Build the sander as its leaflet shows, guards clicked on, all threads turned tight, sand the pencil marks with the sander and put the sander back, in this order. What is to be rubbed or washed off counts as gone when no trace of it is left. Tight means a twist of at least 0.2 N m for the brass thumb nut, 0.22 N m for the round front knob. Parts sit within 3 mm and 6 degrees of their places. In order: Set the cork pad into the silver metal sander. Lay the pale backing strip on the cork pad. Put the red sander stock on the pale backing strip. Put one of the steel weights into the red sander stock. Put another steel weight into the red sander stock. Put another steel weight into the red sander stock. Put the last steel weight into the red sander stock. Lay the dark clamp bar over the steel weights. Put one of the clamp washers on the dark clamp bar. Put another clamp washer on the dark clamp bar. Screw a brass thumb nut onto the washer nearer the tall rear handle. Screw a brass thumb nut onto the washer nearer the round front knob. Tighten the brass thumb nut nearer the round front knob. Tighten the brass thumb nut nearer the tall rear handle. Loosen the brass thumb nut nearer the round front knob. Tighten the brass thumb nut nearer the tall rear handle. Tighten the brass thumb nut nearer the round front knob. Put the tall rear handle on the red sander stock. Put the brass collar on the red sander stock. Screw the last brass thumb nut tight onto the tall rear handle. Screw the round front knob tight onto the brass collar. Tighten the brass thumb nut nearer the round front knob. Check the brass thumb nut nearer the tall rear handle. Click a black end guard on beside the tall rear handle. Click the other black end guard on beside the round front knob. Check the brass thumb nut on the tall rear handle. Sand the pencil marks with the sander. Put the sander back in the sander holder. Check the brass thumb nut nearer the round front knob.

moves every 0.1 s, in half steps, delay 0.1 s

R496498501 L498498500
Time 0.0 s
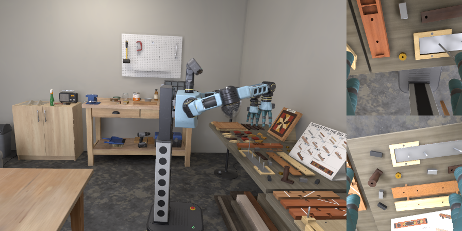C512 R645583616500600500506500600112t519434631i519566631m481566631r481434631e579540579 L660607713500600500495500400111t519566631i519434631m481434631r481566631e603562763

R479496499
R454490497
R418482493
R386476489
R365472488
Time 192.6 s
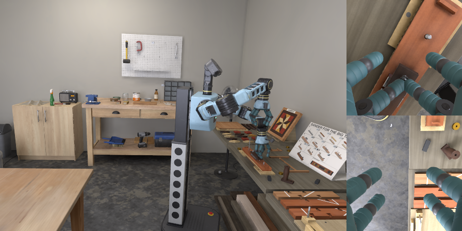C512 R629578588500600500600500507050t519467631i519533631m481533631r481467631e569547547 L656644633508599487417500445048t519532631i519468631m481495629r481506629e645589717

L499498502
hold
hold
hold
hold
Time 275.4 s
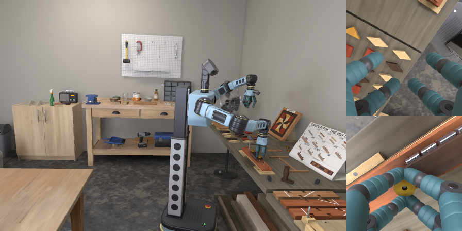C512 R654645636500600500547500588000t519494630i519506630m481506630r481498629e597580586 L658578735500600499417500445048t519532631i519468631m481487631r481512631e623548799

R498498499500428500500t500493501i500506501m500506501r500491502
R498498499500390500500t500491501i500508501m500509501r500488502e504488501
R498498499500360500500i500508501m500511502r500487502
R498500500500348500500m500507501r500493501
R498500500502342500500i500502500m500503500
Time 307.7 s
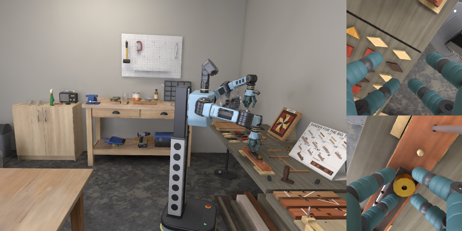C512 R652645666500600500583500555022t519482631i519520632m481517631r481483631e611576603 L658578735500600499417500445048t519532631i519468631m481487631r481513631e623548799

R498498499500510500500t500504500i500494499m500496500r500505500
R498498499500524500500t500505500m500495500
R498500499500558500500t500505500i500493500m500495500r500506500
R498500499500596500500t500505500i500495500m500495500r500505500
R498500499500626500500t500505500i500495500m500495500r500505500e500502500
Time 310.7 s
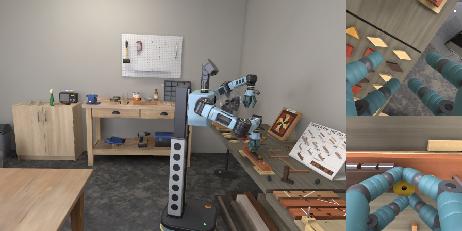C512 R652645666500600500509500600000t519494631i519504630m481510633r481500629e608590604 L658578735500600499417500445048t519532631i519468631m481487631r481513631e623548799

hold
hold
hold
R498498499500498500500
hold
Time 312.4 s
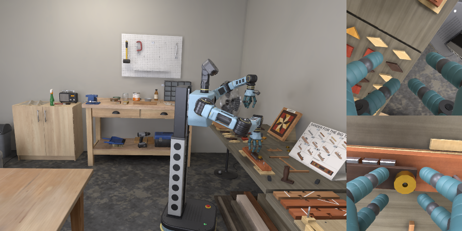C512 R653645666500600500467500594034t519475631i519525631m481525631r481473631e609588604 L658578735500600499416500445048t519532631i519468631m481487631r481512631e623548799

R491498496500352500500
R495500497500352500500
R496500499500352500500
R498498499500352500500
R498498499500352500500
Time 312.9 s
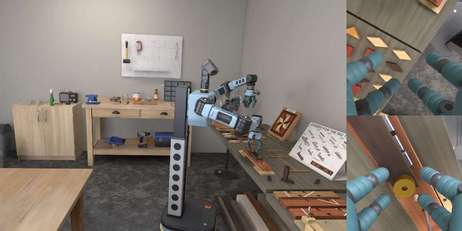C512 R652645666500600500402500522034t519475631i519525631m481525631r481475631e609584603 L658578735500600499417500445048t519532631i519468631m481487631r481512631e623548799

R498498499500352500500
R498498499500352500500
R498500499500350498500
R496498499501350498500
R490498500502350500500
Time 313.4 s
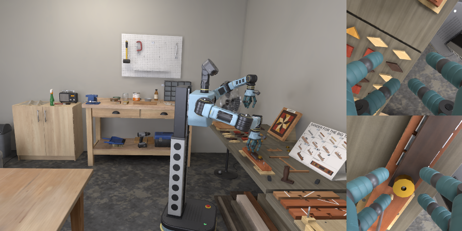C512 R652645666500600500430500428034t519475631i519525631m481525631r481475631e610582603 L658578735500600499417500445048t519532631i519468631m481487631r481513631e623548799

R484498500500352500500
R478500495500352500500
R479500489500352500500
R484500483500352500500
R490498478500352500500
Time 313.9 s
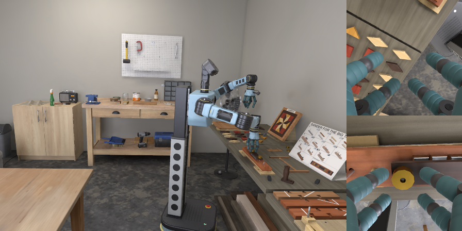C512 R649645665500600500524500403034t519475631i519525631m481525631r481475631e609579601 L658578735500600499417500445048t519532631i519468631m481487631r481513631e623548799

R501498479500352500500
R508500482500352500500
R515500486500352500500
R520498489500352500500
R521498495500352500500
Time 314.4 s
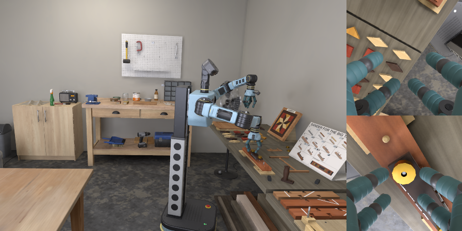C512 R651645662500600500595500470034t519475631i519525631m481525631r481475631e609577599 L658578735500600499417500445048t519532631i519468631m481487631r481512631e623548799

R522500499500352500500
R519502503500350500500
R518506508500358498500
R512504507501396498500
R507502504501440498500
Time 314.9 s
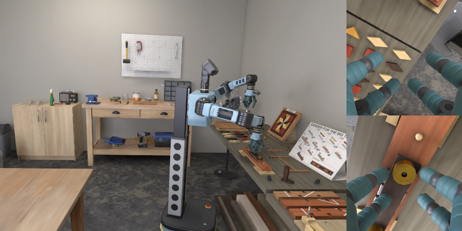C512 R655646663500600500579500561034t519475631i519525631m481525631r481475631e610576602 L658578735500600499417500445048t519532631i519468631m481487631r481513631e623548799

R500500500500476500500
hold
hold
hold
Rt500505500i500495500m500495500r500505500
hold
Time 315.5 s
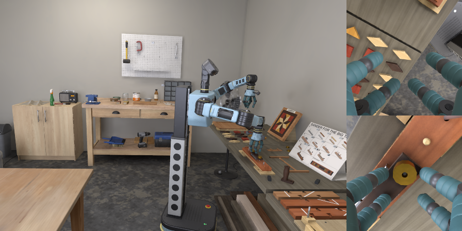C512 R656646663500600500572500569033t519476631i519525631m481524631r481476631e611576602 L658578735500600499417500445048t519532631i519468631m481487631r481512631e623548799

Rt500505500m500495500r500505500
Rt500505500i500495500m500495500r500505500
Rt500505500i500495500m500495500r500505500
Rt500501500i500500501m500495500r500505500
Rt500499500i500501500m500495500r500505500
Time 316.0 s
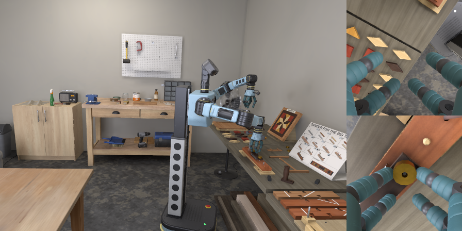C512 R655646663500600500573500569023t519481632i519520632m481517631r481483631e611576602 L658578735500600499417500445048t519532631i519468631m481487631r481512631e623548799

Rm500495500r500505500
Rm500495500r500505500
Rm500495500r500505500
Rm500495500r500505500
Rm500495500r500505500
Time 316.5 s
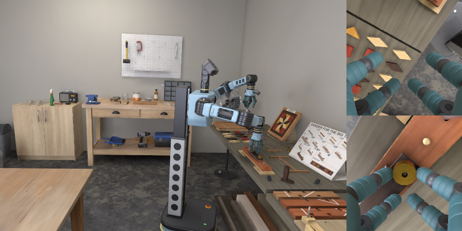C512 R656646663500600500573500569025t519480631i519521631m481510631r481490631e611576602 L658578735500600499417500445048t519532631i519468631m481487631r481512631e623548799

Rm500495500r500505500
Rt500502500i500498500m500499500r500501500
Rt500513496i500482494m500485492r500515492
Rt500523490i500467484m500471480r500529480
Rt500529484i500458474m500463470r500537470
hold
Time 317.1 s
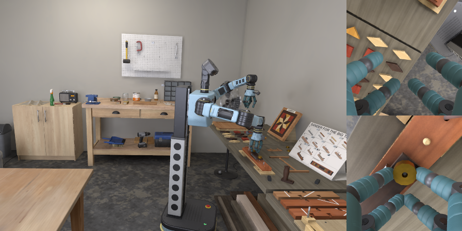C512 R655646663500600500573500569019t519483631i519518631m481505630r481495630e611576602 L658578735500600499417500445048t519532631i519468631m481487631r481512631e623548799

hold
hold
R498498499500506500500
R498498499500512500500
R496498499500520500500
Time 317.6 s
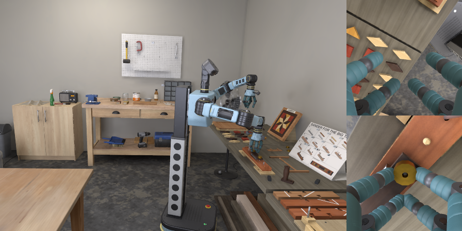C512 R655646663500600500574500567018t519484630i519518631m481505630r481495630e610576602 L658578735500600499417500445048t519532631i519468631m481487631r481512631e623548799

R495498497500524500500
R495498497500528500500
R495498497500532500500
R493498498500536500500
R493498496500540500500
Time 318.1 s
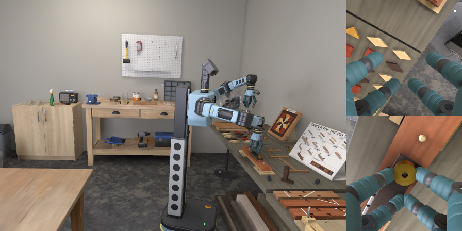C512 R655646662501600500585499552018t518484630i519518631m481505630r481495630e610576601 L658578735500600499417500445048t519532631i519468631m481487631r481512631e623548799

R493498496500542500500
R493498498500544500500e500496498
R491498498500544500500
R491498498500542500500
R491498498500542500500
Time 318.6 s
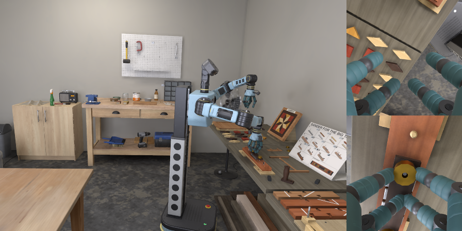C512 R653646662501600500597499525018t518484630i519518631m481505630r481495630e609576600 L658578735500600499417500445048t519532631i519468631m481487631r481512631e623548799

R491498498500542500500
R491498498500544500500
R491498498500544502500
R492498500500544502500
R492498500500542500500
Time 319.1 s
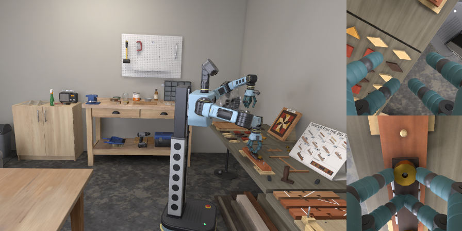C512 R652646662500600500600500496018t518484630i519518631m481505630r481495630e609576600 L658578735500600499417500445048t519532631i519468631m481487631r481512631e623548799

R492498500500542500500
R492498500500542500500
R492498500502544500500t501526486i500459473
R492498502502544500500
R492498502500544500500
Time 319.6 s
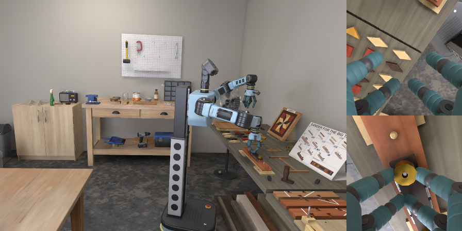C512 R651646662501600500595499468018t519484630i519518631m481505630r481495630e609577599 L658578735500600499417500445048t519532631i519468631m481487631r481512631e623548799

R492498502500542500500
R492498502500542500500
R493498504500542500500
R493498504500544500500
R493498504500544500500
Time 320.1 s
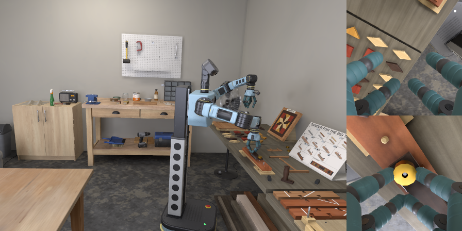C512 R649646663500600499581499442018t519484630i519518631m481505630r481495630e609578599 L658578735500600499417500445048t519532631i519468631m481487631r481512631e623548799

R495498503502544500500
R495498503502542500500
R495498503502542500500
R495498503500540500500
R497498503500530500500
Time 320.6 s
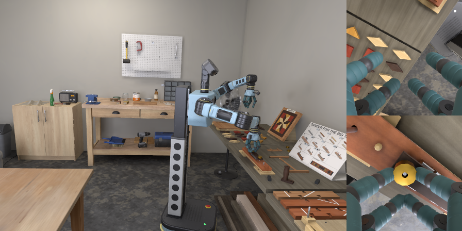C512 R648646663501600500561499421018t519484630i519518631m481505630r481495630e608579599 L658578735500600499417500445048t519532631i519468631m481487631r481512631e623548799

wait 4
Rt500520491i500467482m500471480r500529480
Rt500507498i500488496m500489495r500511495
Rt500499500i500501500m500501500r500499500
Rt500497500i500503500m500503500r500497500
Rt500496500i500505500m500505500r500495500
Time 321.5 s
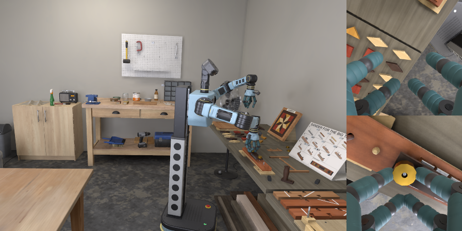C512 R648646664500600500555499417022t518481631i519519631m481506631r481493630e609579600 L658578735500600499417500445048t519532631i519468631m481487631r481513631e623548799

Rt500490500i500510500m500517500r500484500
Rt500490500i500508500r500484501
Rt500496500i500502500m500514501
Rt500502500r500493500
hold
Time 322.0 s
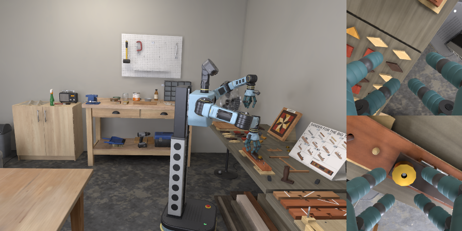C512 R648646664500600500555500417039t518472631i519527631m481523631r481478631e609579600 L658578735500600499417500445048t519532631i519468631m481487631r481512631e623548799

Rr500498500
Rm500501500
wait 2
R502498493500456502500
R507498488500412502500
R515498484502374501500
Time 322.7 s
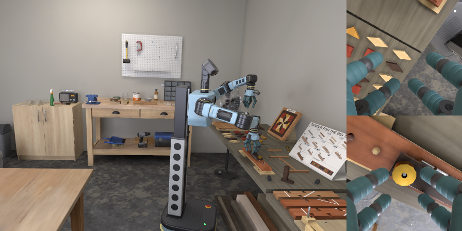C512 R649646663500600500563500423034t518475631i519526631m481525631r481475631e609578599 L658578735500600499417500445048t519532631i519468631m481487631r481513631e623548799

R517498487502360500500
R518498491502356500500
R519498495500354498500
R521500501500354498500
R520500505500360498500
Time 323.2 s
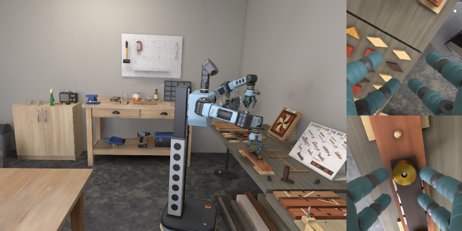C512 R653646662500600500600500507034t518475631i519526631m481525631r481475631e609576600 L658578735500600499417500445048t519532631i519468631m481487631r481513631e623548799

R514500505500398500500
R507498502500440500500
hold
hold
hold
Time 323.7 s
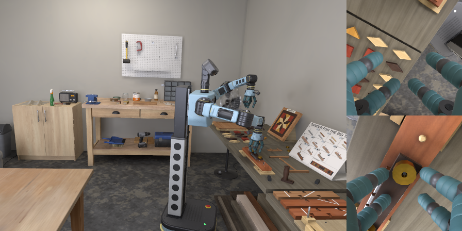C512 R655646662500600500581500558034t518475631i519526631m481525631r481475631e610576602 L658578735500600499417500445048t519532631i519468631m481487631r481513631e623548799

hold
hold
Rt500504500i500495500m500494500r500505500
hold
Rt500504500i500495500r500505500
Rt500504500i500495500m500494500r500505500
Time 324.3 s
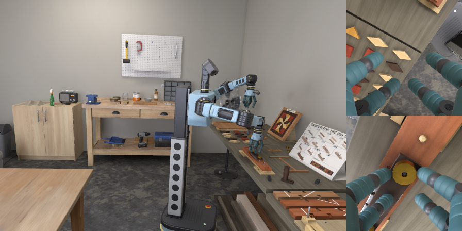C512 R655646662500600500581500558026t518479631i519521631m481520631r481479631e610576602 L658578735500600499417500445048t519532631i519468631m481487631r481512631e623548799

Rt500504500i500495500m500494500r500505500
Rt500504500i500498500m500494500r500505500
Rt500499500i500500499m500494500r500505500
Rm500494500r500505500
Rm500494500r500505500
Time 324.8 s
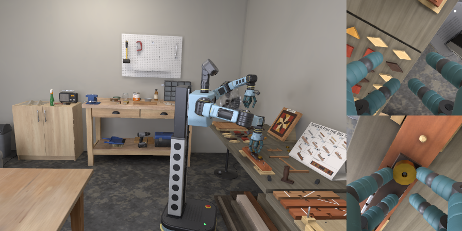C512 R655646662500600500581500558024t518480631i519521631m481512631r481486631e610576602 L658578735500600499417500445048t519532631i519468631m481487631r481513631e623548799

Rm500494500r500505500
Ri500501500m500494500r500505500
Rr500505500
Rr500505500
Rt500501500i500499500m500498499r500501499
Rt500512496i500483494m500482490r500516491
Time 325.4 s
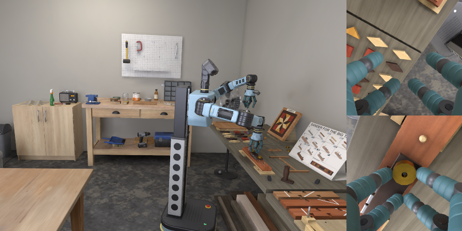C512 R655646662500600500581500558022t518481631i519520630m481505631r481493631e610576602 L658578735500600499417500445048t519532631i519468631m481487631r481512631e623548799

Rt500504500i500496500m500498499r500504499
Rt500503499i500495499m500493497r500507498
Rt500514495i500479492m500478487r500522488
Rt500524488i500464480m500465473r500534474
Rt500527486i500461475m500461468r500538469
Rt500527486i500461475m500461468
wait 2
R498498499500506500500t500526486
R496498499500514500500
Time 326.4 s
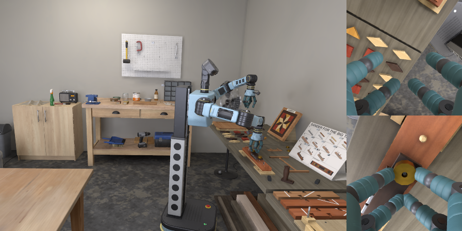C512 R655646662500600500581500558018t519483630i519518630m481504631r481495630e610576602 L658578735500600499417500445048t519532631i519468631m481487631r481512631e623548799

R495498497500520500500
R495498497502524500500
R493498498502528500500
R493498498500532500500
R493498498500536500500
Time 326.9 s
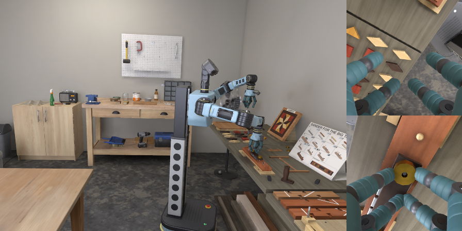C512 R654646662500600501589500546018t518484630i519518630m481504631r481495630e610576601 L658578735500600499417500445048t519532631i519468631m481487631r481512631e623548799

R493498498500538500500
R493498498500532500500
R495498497500526500500
R496498499500520500500
R496498499500516500500
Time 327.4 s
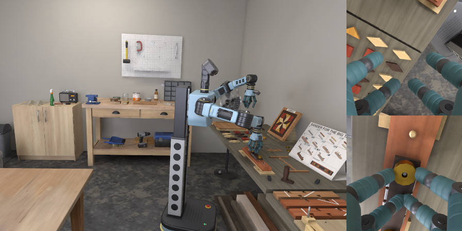C512 R653646662500600500597500526018t518484630i519518630m481504631r481495630e609577600 L658578735500600499417500445048t519532631i519468631m481487631r481512631e623548799

R496498499500514500500
R496498499500514502500
R496498499500516502500
R496498499500516500500
R496498499500516500500
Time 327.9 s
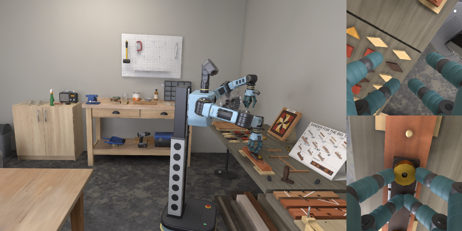C512 R653646662500600500599500516018t518484630i519518630m481504631r481495630e609577600 L658578735500600499417500445048t519532631i519468631m481487631r481512631e623548799

R496498499500516500500
R496498499500516500500
R496498499500516500500e500494498
R495498497500516500500t501525487i500461474
R495498497500514500500
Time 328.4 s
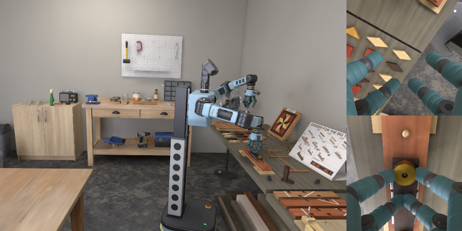C512 R652646662500600500600500507018t518484630i519518630m481504631r481495630e609576600 L658578735500600499417500445048t519532631i519468631m481487631r481512631e623548799

R498498499500498500500
hold
hold
hold
hold
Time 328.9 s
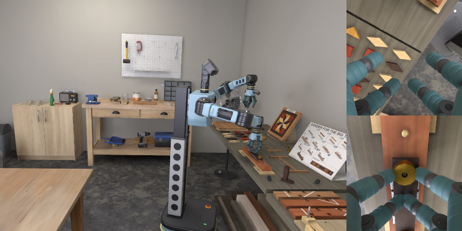C512 R653646662500600500600500508018t518484630i519518630m481504631r481495630e609576600 L658578735500600499417500445048t519532631i519468631m481487631r481512631e623548799

R498498500500504500500
R496498499500508500500
R496498499500512500500
R496500499500514500500
hold
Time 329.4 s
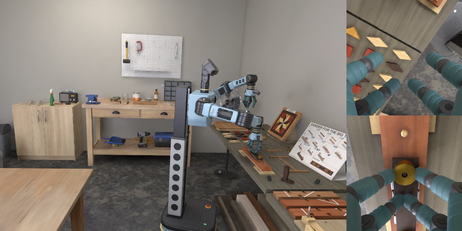C512 R652646662500600500600500503018t517484630i519518630m481504631r481495630e609576600 L658578735500600499417500445048t519532631i519468631m481487631r481512631e623548799

Ri499461474
Ri499460474
Ri499460474
Ri498460474
Ri498460474
Rt501513495i499478490m500478487r500521488
Rt500499500i500500499m500501500r500501500
Rt500498500i500502500m500502500r500498500
Rt500496500i500504500m500504500r500496500
Rt501490500i500509500m500514499r500485499
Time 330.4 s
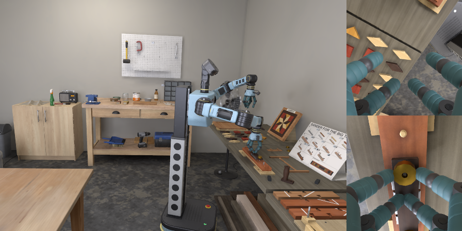C512 R652646662500600500600500501023t517481630i519521631m481506631r481492631e609576600 L658578735500600499417500445048t519532631i519468631m481487631r481512631e623548799

Rt501488501i500510500m500518500r500484500
Rt501494501i500506500m500519500r500486500
Rt501501501i500499500m500512500
Rm500506500
Rm500501500
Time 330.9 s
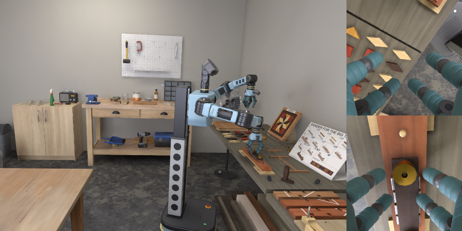C512 R652646662500600500600500500038t518473631i519528631m481526631r481476631e609576600 L658578735500600499417500445048t519532631i519468631m481487631r481512631e623548799

Rm500499500r500499500
hold
hold
R498498499
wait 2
Rt500505500i500496500m500495500r500505500
hold
Rt500505500i500496500m500495500
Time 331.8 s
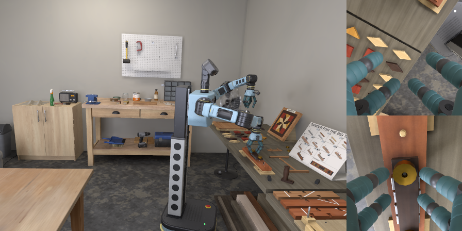C512 R652646662500600500600500500029t519478631i519523631m481522631r481478631e609576600 L658578735500600499417500445048t519532631i519468631m481487631r481512631e623548799

Rt500505500i500496500m500495500r500505500
Rt500505500i500496500m500495500r500505500
Rt500503500i500496500m500495500
Rt500500499i500501500m500495500r500505500
Rm500495500r500505500
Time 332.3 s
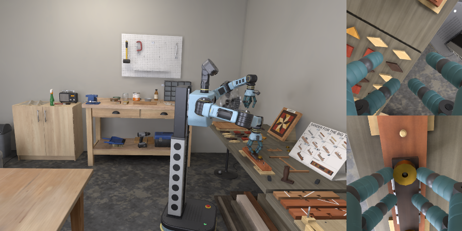C512 R652646662500600500600500500023t519481632i519521631m481516631r481484631e609576600 L658578735500600499417500445048t519532631i519468631m481487631r481513631e623548799

Rm500495500
Rm500495500r500505500
Rt500499500m500495500r500505500
Rm500495500r500505500
Rm500495500r500505500
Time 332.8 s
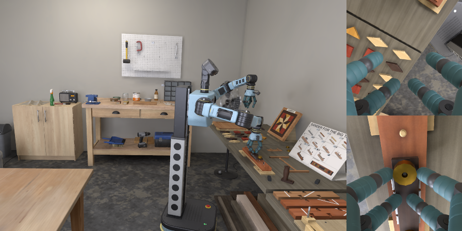C512 R652646661500600500600500500026t519480631i519522631m481509631r481491631e609576600 L658578735500600499417500445048t519532631i519468631m481487631r481513631e623548799

Rm500495500r500505500
Rt500505499i500492498m500492497r500508497
Rt500517494i500475490m500477486r500523486
Rt500502501i500499501m500498500r500503500
Rt500509497i500485495m500483492r500516492
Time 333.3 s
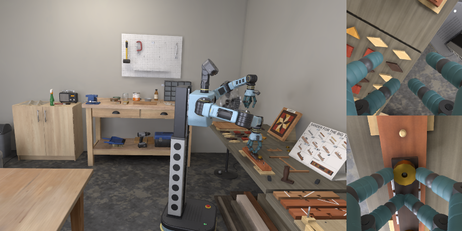C512 R652646662500600500600500500021t519482631i519519631m481505631r481494631e609576600 L658578735500600499417500445048t519532631i519468631m481487631r481513631e623548799

Rt500519491i500471485m500470480r500530480
Rt500527485i500460475m500461467r500539468
hold
Ri500460475m500461467r500539468
hold
R498498499502502500500
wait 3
R500498498500496500500
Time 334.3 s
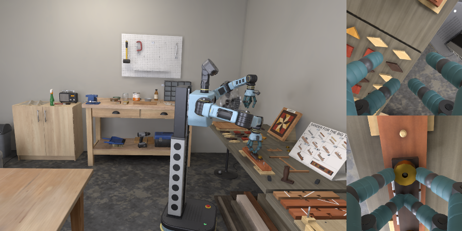C512 R652646662500600501600500500019t518484630i519519630m481504631r481495631e609576600 L658578735500600499417500445048t519532631i519468631m481487631r481512631e623548799

R500498500500490500500
R502498500500484500500
R502498500500480500500
R502498500500476500500
R502498500500474500500
